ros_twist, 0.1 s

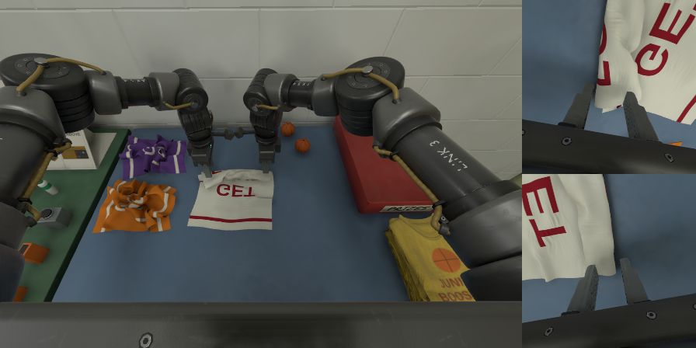R 574 -16 849, -7 0 -100, 100 3 -7, 30. L 560 175 851, -7 0 -100, -100 -3 7, 40. Base. Head 0 54. Camera 123 0 1430, 58 0 -81, 0 -100 0

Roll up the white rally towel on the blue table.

right_twist: {linear: {x: 0.003, y: 0.000, z: -0.066}, angular: {x: 0.00, y: 0.00, z: 0.00}}
right_gripper: {position: 0.030}
left_twist: {linear: {x: 0.003, y: 0.009, z: -0.076}, angular: {x: 0.00, y: 0.00, z: 0.00}}
left_gripper: {position: 0.044}
cmd_vel: {linear: {x: 0.000, y: 0.000}, angular: {z: 0.00}}
head: {pan: 0.00, tilt: 0.00}
